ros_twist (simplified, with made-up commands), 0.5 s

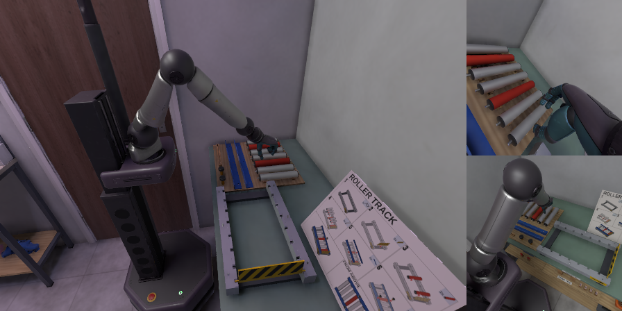R 586 35 163, 10 5 -99, 91 40 11, 42, tips 15 18 125, 24 75 125, 6 75 125, -10 40 66, -22 39 60. Base. Camera 325 -833 745, 9 83 -55, 99 -13 -3

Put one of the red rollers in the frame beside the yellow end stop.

twist: {linear: {x: 0.054, y: 0.231, z: -0.003}, angular: {x: 0.02, y: -0.03, z: 0.92}}
gripper: {position: 0.042}
thumb: {thumb_x: 0.000, thumb_y: 0.000, thumb_z: 0.000}
index: {index_x: 0.000, index_y: 0.000, index_z: 0.000}
middle: {middle_x: 0.000, middle_y: 0.000, middle_z: 0.000}
ring: {ring_x: 0.000, ring_y: 0.000, ring_z: 0.000}
little: {little_x: 0.000, little_y: 0.000, little_z: 0.000}
cmd_vel: {linear: {x: 0.000, y: 0.000}, angular: {z: 0.000}}
